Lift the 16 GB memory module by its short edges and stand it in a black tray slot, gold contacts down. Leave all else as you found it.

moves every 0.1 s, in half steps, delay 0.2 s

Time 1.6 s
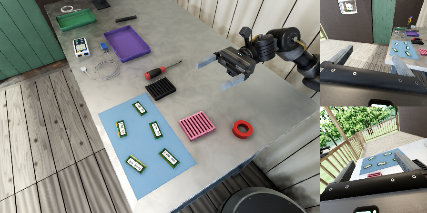C554 R533602353414507450451510587110e646625375 L505599211424507565564527572110e590599112

hold
R500494500 L500494500
R500480500e498482501 L500480500e500480500
R500464500e500464500 L500464500e500464500
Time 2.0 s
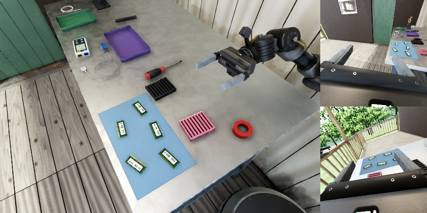C554 R533602353414507450451510586110e646625375 L505599211424507565564527572110e590599112

R500454500e500454500 L500454500e500454500
R502460499e502456499 L502460499e503458501
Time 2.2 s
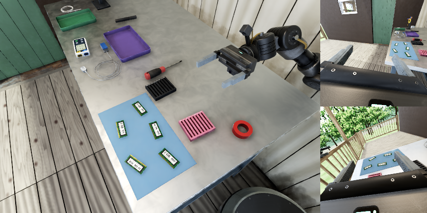C554 R533599353414507450451510587110e646624376 L505596212424507565564527572110e590598112

R500472500e501468497 L500472500e503470501
hold
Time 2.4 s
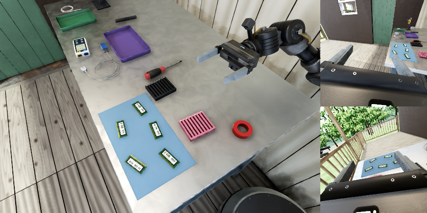C554 R533594353414507450451510587110e646619376 L505591212424507565564527572110e590593112

hold
L500500500
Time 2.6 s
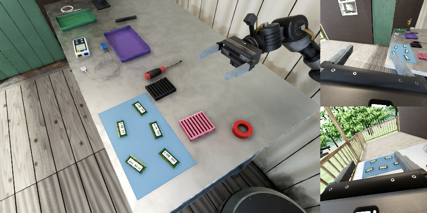C554 R533592353414507450451510587110e646616375 L505588211424507565564527572110e590590112

hold
hold
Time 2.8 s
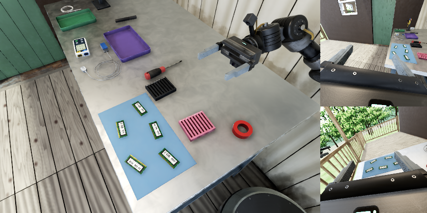C554 R533592353414507450451510586110e646616375 L505589212424507565564527572110e590590112

R484506486502500499473
R464514468506498494500
R444524450515494486500
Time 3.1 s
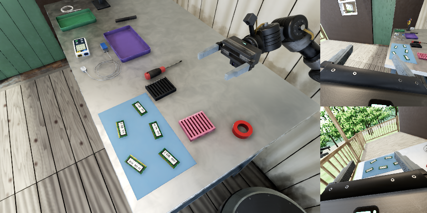C554 R533592353414507450451510587110e646616375 L505589212424507565564527572110e590590112

R430530440522490479500
R424534434528488476500
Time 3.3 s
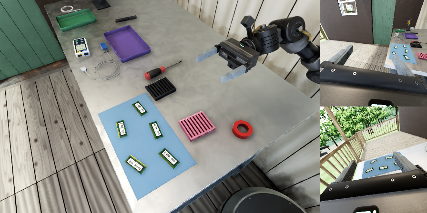C554 R530593350414509450451510586096e642616375 L505588212424507564564527572110e590590112

R425536436529488475500e372468525
R427536434529488475500e364466511
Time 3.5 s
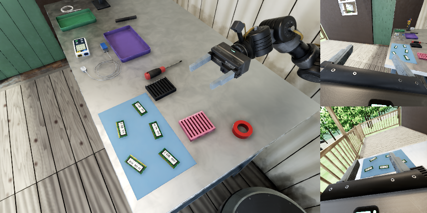C554 R522596344417519448448507585083e633614379 L505589211424507564564527572110e590590112

R426538433528486473500e357458501
R425540431528484473500e361442499
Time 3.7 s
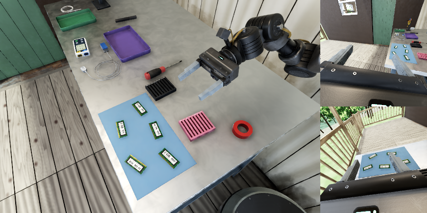C554 R514600337421531447445502583083e620611381 L505589212424507564564527572110e590590112

R426542433528484473500e365430494
R428544436528482473500e369422489
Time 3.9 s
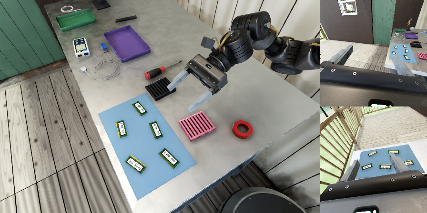C554 R507604330427543447441499581083e605608381 L505589212424507564564527572110e590590112

R433546440528482473500e374416479
R437548443527482474500e381412467
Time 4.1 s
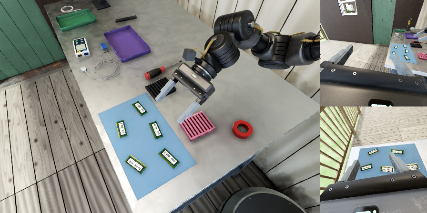C554 R499609323435555448436497577083e592601381 L505588211424507564564527572110e590589112

R439550446525482473500e386416448
R444552450524480474500e390420431
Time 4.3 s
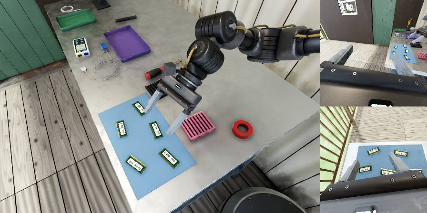C554 R492613317444566450431496572083e579592379 L505589212424507564564527572110e590590112

R450554453522482475500e403426421
R461556463518486480500e426444426
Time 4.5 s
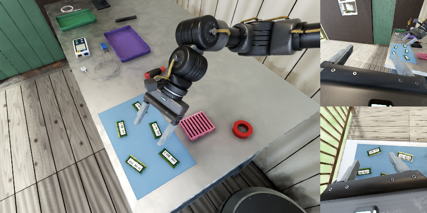C554 R485619311454575453426497567083e567584374 L505589212424507564564527572110e590590112

R468556470512492488500e450470434
R481548481506496494500e475496455
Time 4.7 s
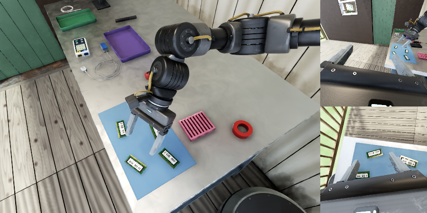C554 R480625307464582456421499562083e557576366 L505589211424507564564527572110e590590112

R491536489
R498520497
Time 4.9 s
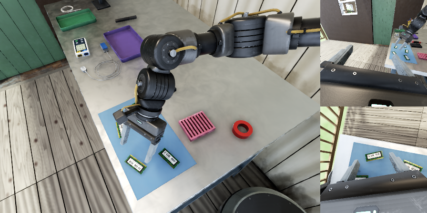C554 R476631303470586459419500559083e551572359 L505589211424507564564526572110e590590112

R499508498
hold
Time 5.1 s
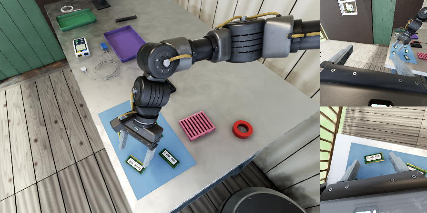C554 R475635302471587459419500558083e550573356 L505589211424507564564526572110e590590112

hold
hold
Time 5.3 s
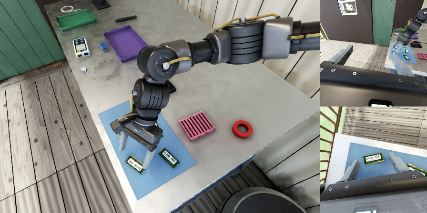C554 R475636302471587459419500558083e550574355 L505589212424507565564527572110e590590112

R501508497
R500520493
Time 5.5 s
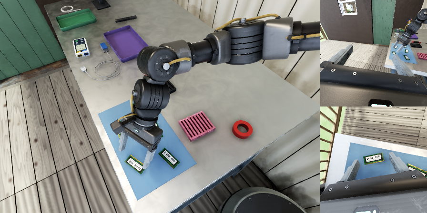C554 R475636302471587459419500558083e550574355 L505589211424507564564527572110e590590112

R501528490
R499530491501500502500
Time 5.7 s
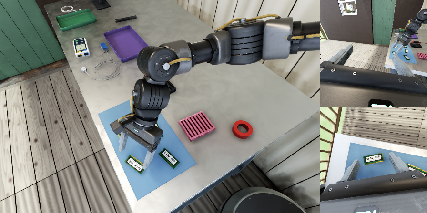C554 R475636302471587459419500558083e550574355 L505589211424507564564527572110e590590112

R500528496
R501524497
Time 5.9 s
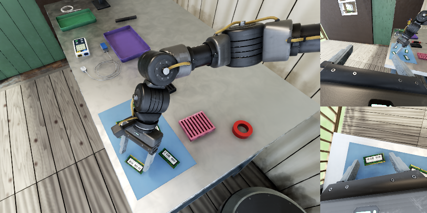C554 R475639301471587459419500558083e550575354 L505589211424507564564527572110e590590112

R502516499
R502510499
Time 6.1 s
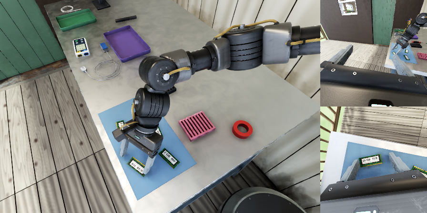C554 R475642300471587460419500558083e550577353 L505589211424507564564527572110e590590112

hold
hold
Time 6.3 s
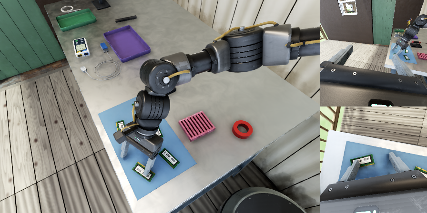C554 R475644300470587460419500558083e550578353 L505589212424507565564527572110e590590112

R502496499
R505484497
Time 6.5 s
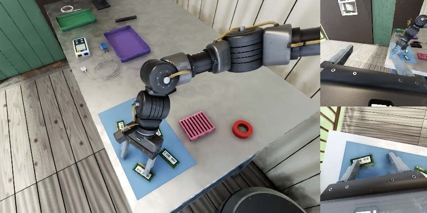C554 R475644300470586459419500558083e550578353 L505588211424507565564527572110e590590112

R513476490500498500500
R520476483500496500500
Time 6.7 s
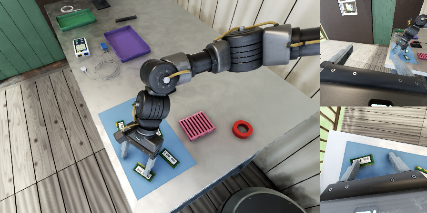C554 R475643300471587459419500558083e550578353 L505589211424507565564527572110e590590112

R526490477500494500500
R526506477500494500500
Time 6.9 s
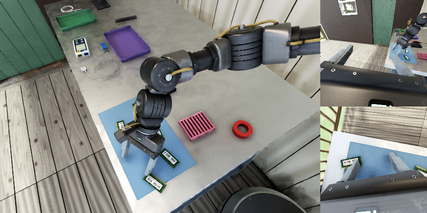C554 R477641298471587459418500558083e551577354 L505589211424507565564527572110e590590112

R520518483
R513522490
